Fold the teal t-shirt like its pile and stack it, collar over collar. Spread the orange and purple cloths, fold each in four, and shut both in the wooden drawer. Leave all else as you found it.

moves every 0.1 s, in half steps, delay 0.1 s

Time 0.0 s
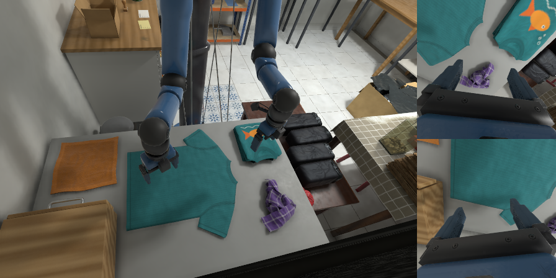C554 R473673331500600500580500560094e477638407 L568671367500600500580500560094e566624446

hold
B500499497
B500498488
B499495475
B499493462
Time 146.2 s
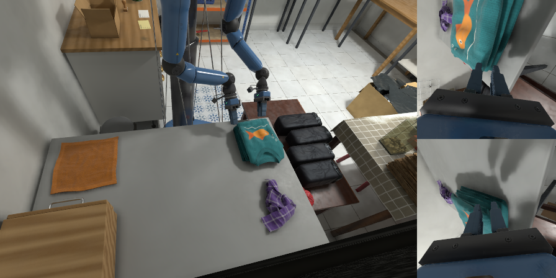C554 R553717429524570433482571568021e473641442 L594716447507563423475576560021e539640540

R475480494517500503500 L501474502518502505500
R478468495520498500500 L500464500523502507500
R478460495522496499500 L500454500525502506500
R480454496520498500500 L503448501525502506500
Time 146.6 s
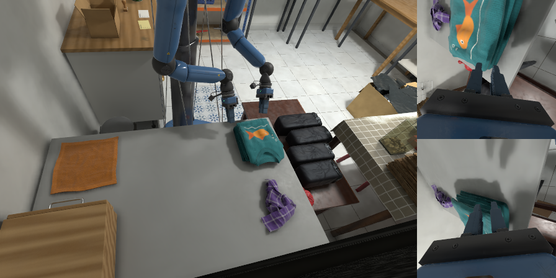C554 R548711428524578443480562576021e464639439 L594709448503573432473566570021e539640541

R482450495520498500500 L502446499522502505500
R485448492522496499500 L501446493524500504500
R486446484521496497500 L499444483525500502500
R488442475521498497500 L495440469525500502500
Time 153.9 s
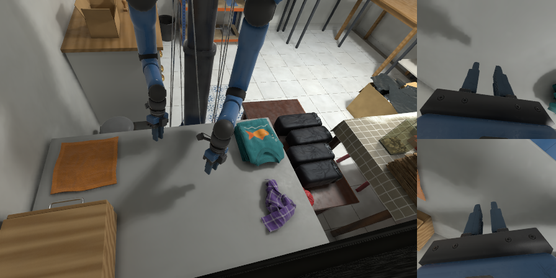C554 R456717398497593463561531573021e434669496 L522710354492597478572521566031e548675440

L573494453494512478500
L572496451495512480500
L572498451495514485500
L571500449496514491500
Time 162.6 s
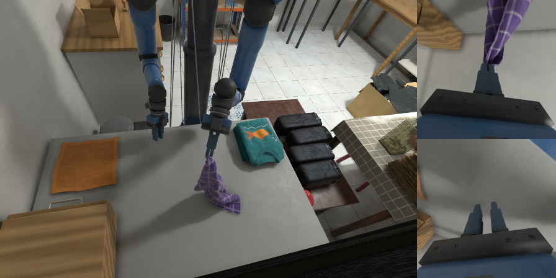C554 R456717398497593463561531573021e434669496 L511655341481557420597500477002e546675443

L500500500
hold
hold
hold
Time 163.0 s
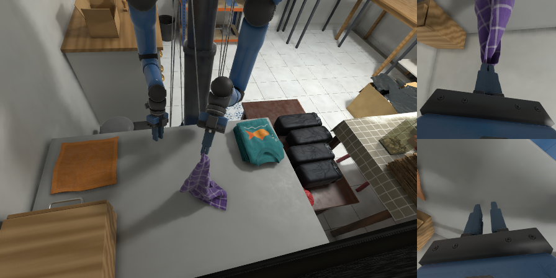C554 R456717398497593463561531573021e434669496 L509655341480556420597500475002e546675443

hold
hold
R500494500 L500496500
R500484500e500484500 L500484500e500484500
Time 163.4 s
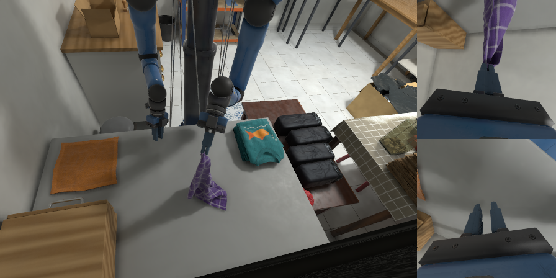C554 R456717398497593463561531573021e434669496 L509655341480556420597500475002e546675443

R500472500e500468500 L500470500e501468502
R500460500e500460500 L500458500e500460500
R501450502e500460500 L501450502e497458495
R500450500e500460500 L500450500e497458495
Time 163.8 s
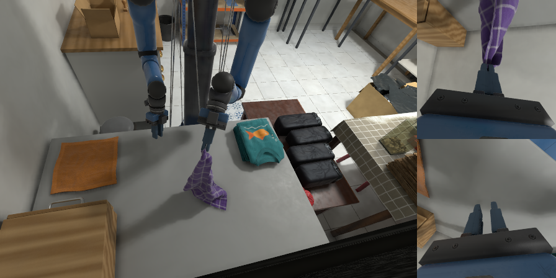C554 R456711398497593463561531573021e434664496 L509649341480556420597500475002e546669442

R500454500e500460500 L500454500e498458496
R500458500e500460500 L500458500e500460500
R500460500e500460500 L500460500e501460502
R500462500e500460500 L500460500e501460502
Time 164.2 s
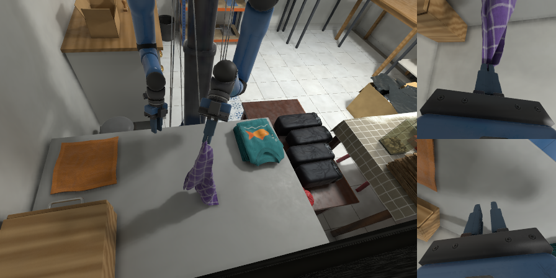C554 R456701398497593463561531573021e434655495 L509638341480556420597500475002e545660441

R500462500e500460500 L500460500e501460502
R500460500e500460500 L500460500e501460502
R500460500e500460500 L500460500e501460502
R500460500e500460500 L500460500e501460502
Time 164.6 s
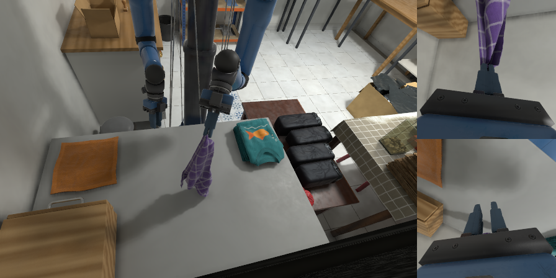C554 R456692398497593463561531573021e434646495 L509630341480556420597500475002e545651442

R500460500e500460500 L500460500e501460502
R500468500e498458501 L498468501e503460507
R501482502e499468503 L498482501e505470511
L501494502
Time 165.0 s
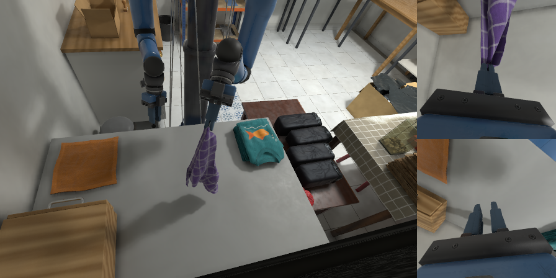C554 R456684398497593463561531573021e434637495 L509621341480556420597500475002e545642442

R500498500
hold
hold
hold
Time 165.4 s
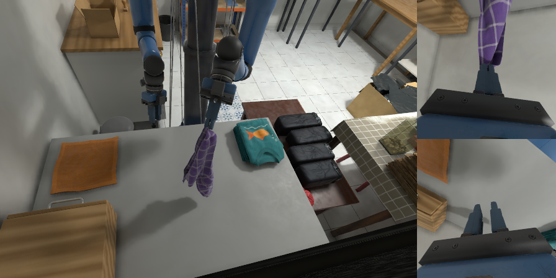C554 R456683398497593463561531573021e434635496 L509621341480556420597500475002e546641443

hold
hold
L500498500
hold
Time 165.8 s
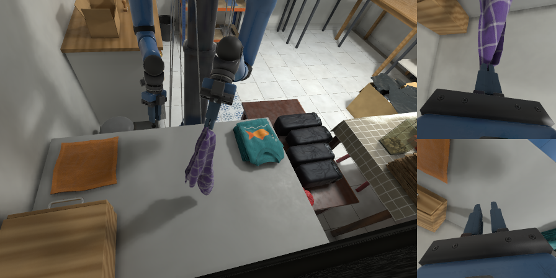C554 R456683398497593463561531573021e434635496 L509621341480556420597500475002e546641443

hold
hold
hold
hold
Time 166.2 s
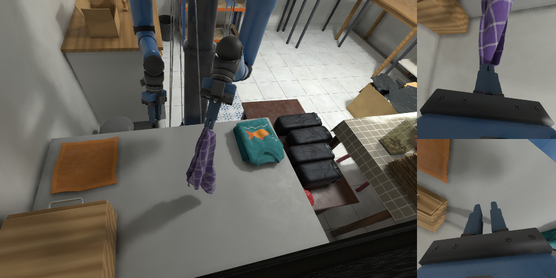C554 R456683398497593463561531573021e434635496 L509621341480556420597500475002e546640443

hold
hold
hold
hold
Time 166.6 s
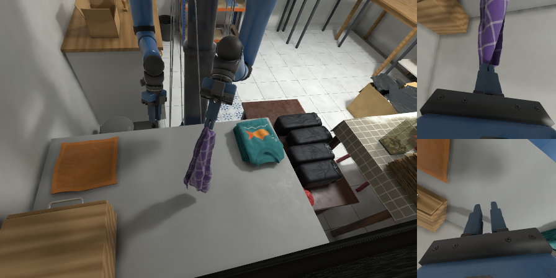C554 R456683398497593463561531573021e434635496 L509621341480556420597500475002e546640443

hold
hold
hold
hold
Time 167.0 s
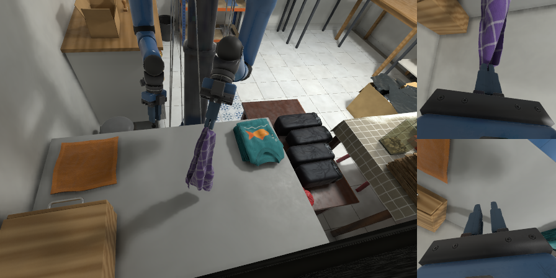C554 R456683398497593463561531573021e434635496 L509621341480556420597500475002e546640443

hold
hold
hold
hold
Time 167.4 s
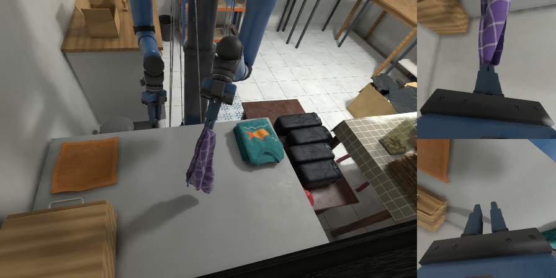C554 R456683398497593463561531573021e434635496 L509621341480556420597500475002e546640443

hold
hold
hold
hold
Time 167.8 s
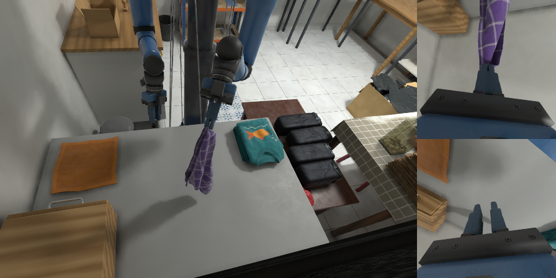C554 R456683398497593463561531573021e434635496 L509621341480556420597500475002e546640443

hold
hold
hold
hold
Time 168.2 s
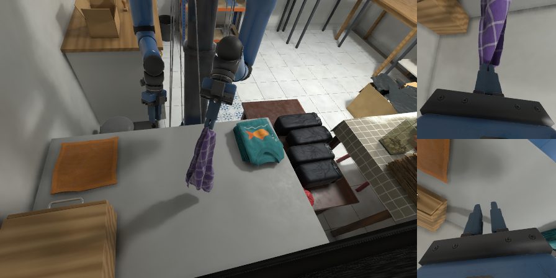C554 R456683398497593463561531573021e434635496 L509621341480556420597500475002e546640443

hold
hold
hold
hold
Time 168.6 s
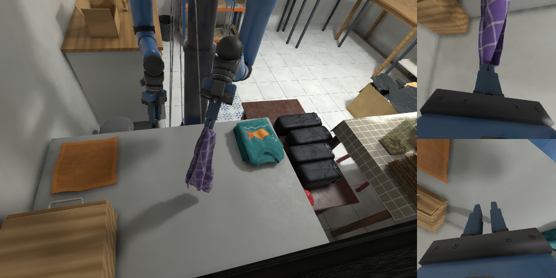C554 R456683398497593463561531573021e434635496 L509621341480556420597500475002e546640443

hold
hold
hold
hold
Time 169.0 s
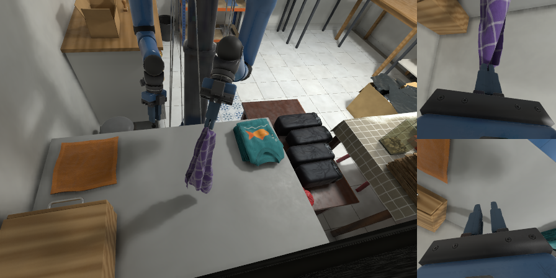C554 R456683398497593463561531573021e434635496 L509621341480556420597500475002e546640443

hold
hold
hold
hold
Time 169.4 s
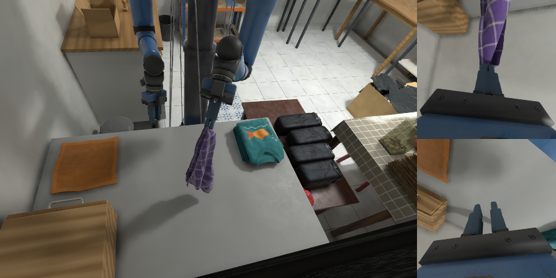C554 R456683398497593463561531573021e434635496 L509621341480556420597500475002e546640443

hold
R501498497499500498503
R507488486498502486500
R514478474495502471505
R520474467496502467500
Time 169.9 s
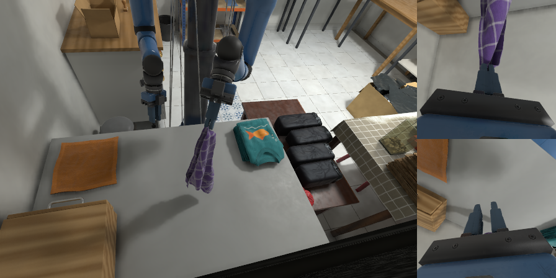C554 R457682396502593462563528572024e436635496 L509621341480556420597500475002e546640443

R522474466495502465500
R524474467495502465500
R526472466495502465504
R528472465495502465500
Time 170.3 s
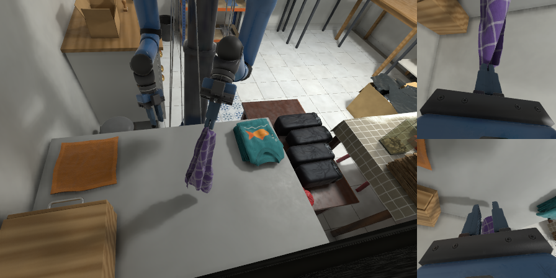C554 R462676389525588459570513570026e443637492 L509621341480556420597500475002e546640443

R528472465494504468503
R530470464492504477500
R534470464489502485500
R537470465488502488500
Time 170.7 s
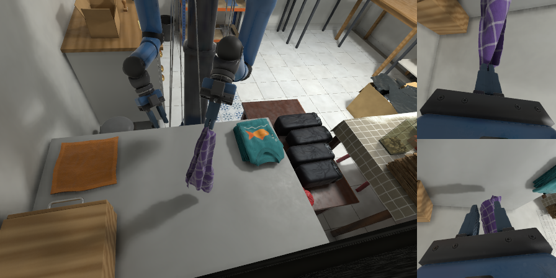C554 R468670381543578454573500568033e445638487 L509621341480556420597500475002e546640443

R539468464488502488505
R543468464489502490500
R547468465489502490500
R549468464488502488500
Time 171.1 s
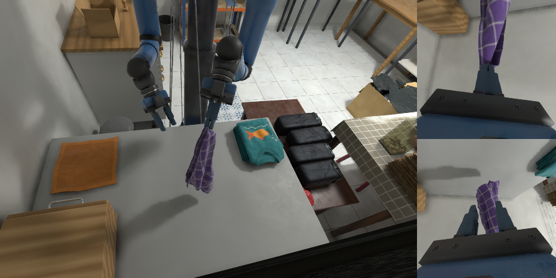C554 R477663373548569447574500567038e443640482 L509621341480556420597500475002e546640443

R547470467489502490500
R528480480493502494500
R508492494496500497503
R500498500
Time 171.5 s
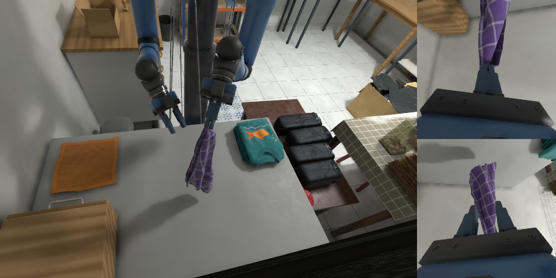C554 R486657367552562441575500566038e442640478 L509621341480556420597500475002e546640443

hold
hold
hold
hold
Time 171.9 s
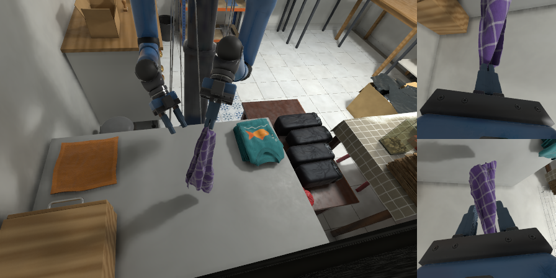C554 R486657366552561441575500566041e442640478 L509621341480556420597500475002e546640443

hold
R500504500 L500504500
R500516500e500516500 L500516500e500516500
R500532500e500534500 L501532502e500534500
R500546500e501542502 L500546500e502544504
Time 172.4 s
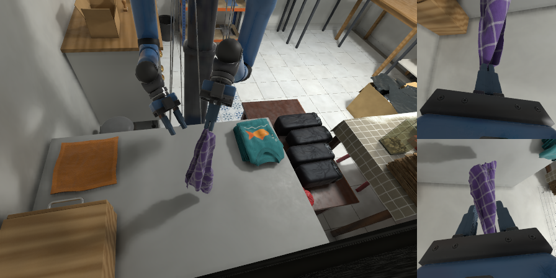C554 R486660366552561441575500566041e442642478 L509623341480556420597500475002e546642443

R500550500e499540503 L500550500e503542505
R500544500e501540502 L500544500e502540504
R501540502e500540500 L498538501e500540500
R499538503e500540500 L498536501e499540498
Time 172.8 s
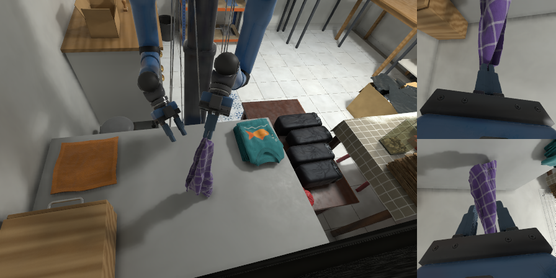C554 R486670366552561441575500566041e442651478 L509634341480556420597500475002e546651444

R498532501e501540497 L500530500e497540495
R500516500e500532496 L500516500e496530491
hold
hold
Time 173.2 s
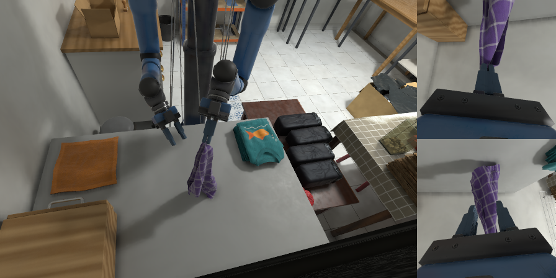C554 R486676367552561441575500566041e442659478 L509639341480556420597500475002e546659443

hold
hold
hold
hold
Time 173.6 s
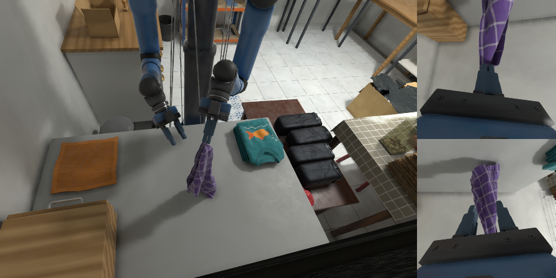C554 R486676367552561441575500566041e442659478 L509639341480556420597500475002e546659443

hold
R498502501 L504502500
R494508501504502505500 L521508503504498500500
R487512500510504507500 L540516506506496499500
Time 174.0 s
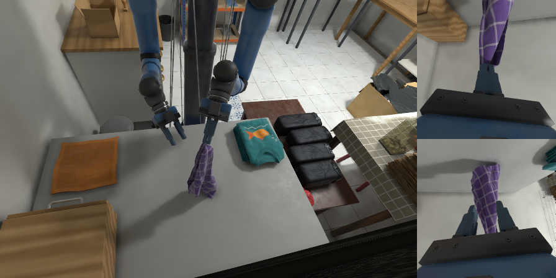C554 R486676367552562441575500566041e442659478 L510640341480556420597500475002e546659443

R484514499512504507500 L548524504508494498500
R485516500511504508497 L548528504510494498500
R485518500511504508500 L550532503510494498500
R483516501511502508500 L552536502508494498500
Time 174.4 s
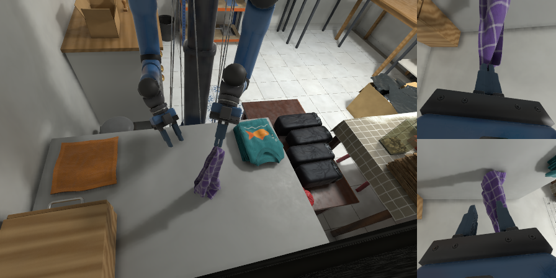C554 R482680367546569445577499564041e442660475 L520645342484562423598501480002e548660445

R482516500511502510500 L552540502510492498500
R485516500511504510500 L554546501512492497500
R485516500512504507500 L555554501512492497500
R484516499512504507500 L556558498512490497500
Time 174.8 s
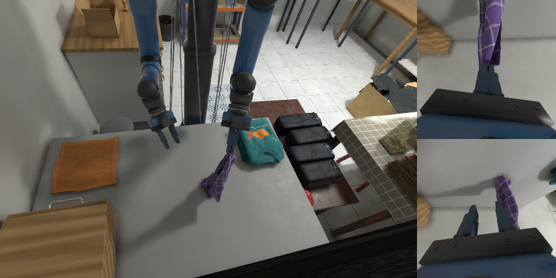C554 R479683367540577450579499562038e443660472 L532655343489568428599500485002e550660449

R484516499511504508500 L555560499513490499500
R485516500511504508500 L553558500513490499500
R483516501511504508500 L548554500511490499500
R483514501511504508497 L545552501511490499500
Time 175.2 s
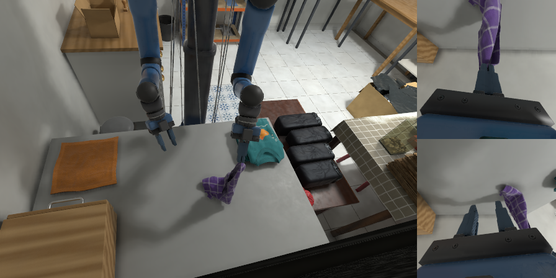C554 R475687366534583456581499559038e443660469 L544668342494575434600500492002e552660452

R484514499511502508500 L543550502511492499500
R485516500511502508500 L542548500511492499500
R485516500511504510500 L541548498513490499500
R484516499511504510500 L539546499513490499500
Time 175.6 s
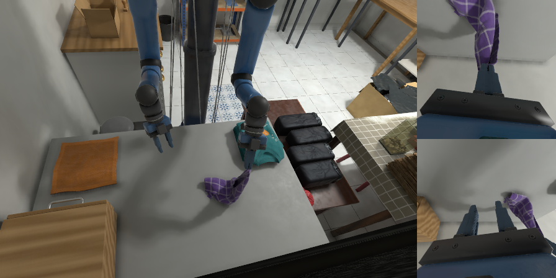C554 R471690366527588462582500557038e444661465 L553679342499580440600501499002e552660453

R482516500512504507500 L538544500511490499500
R485514500510504507500 L534540502509492500500
R492508502507502506500 L521524501506494499500
R498502501
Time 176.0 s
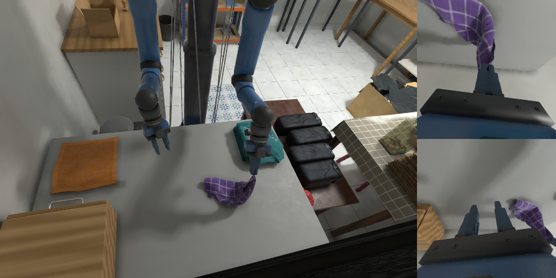C554 R468694366521593469584500555035e445661461 L561689343502584447600501505002e553660451

hold
hold
hold
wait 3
R529512486500508500500
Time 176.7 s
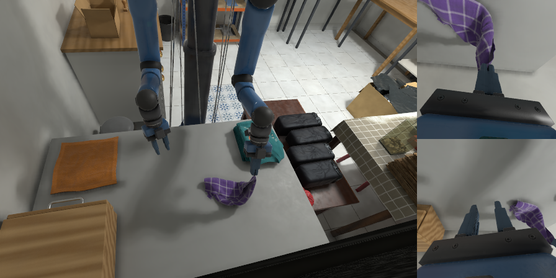C554 R468694366520593469583500555035e445661460 L561689342503585447600500506002e553660450

R558526473500516500497
R569530468501520502500
R569528468503520501500
R567528469503518501500
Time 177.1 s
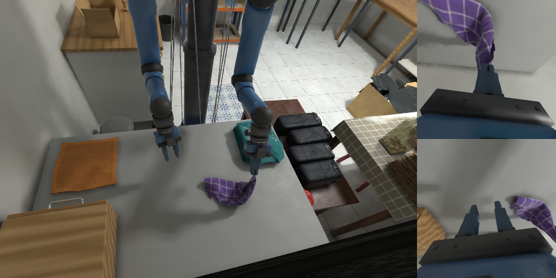C554 R480699361516593468590500545032e446660455 L561689343503585447600500506002e553660450

R563528470502518499500
R562526471502520499500
R560524472503520501497
R558524473503518501500
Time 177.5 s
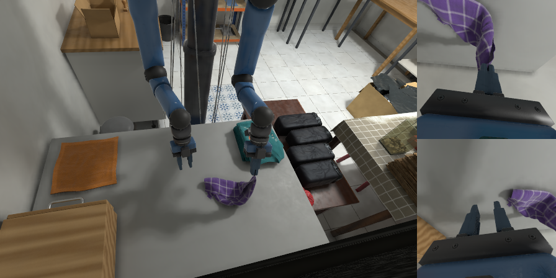C554 R494705354510594468595500531029e452659446 L561689343503585447600500506002e553660450

R558524473503520501500
R555524472504520500500
R555522472504520498497
R554522475504520500500
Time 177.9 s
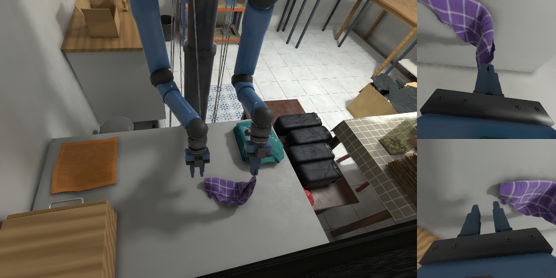C554 R507711348505595470599500516026e461655435 L561689343503585447600500506002e553660450

R551522476504520500500
R551520476504520500500
R545518479504518500500
R529510486502510499500
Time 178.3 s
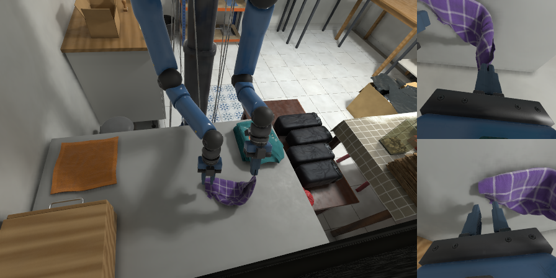C554 R519716342500596472600500500026e471648424 L561689343503585447600500506002e553660450

hold
hold
hold
hold
